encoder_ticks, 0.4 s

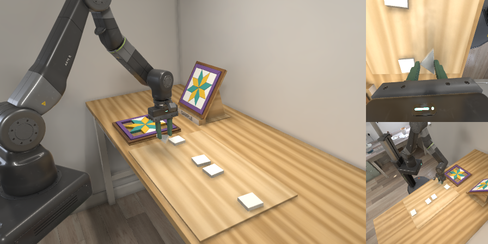R joints 16 49 89 0 43 -74, 518 -203 80, -1 0 -100, -85 53 0, 37. Torso joints 502. Base. Camera -387 -709 584, 83 39 -40, 41 -91 -4
2235,2602,3060,2046,2533,1206,37,502,0,0,2048

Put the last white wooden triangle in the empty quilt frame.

2090,2613,3030,2050,2548,1368,27,502,0,0,2048
